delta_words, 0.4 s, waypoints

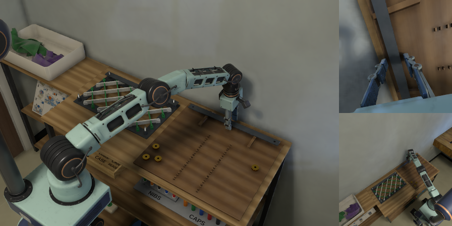R 275 1107 1159, 13 99 10, -55 15 -82, 48. Base. Camera 1147, 0 67 74, 100 0 0

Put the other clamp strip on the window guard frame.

R down 1 tipaway 0 close 40 B500500500
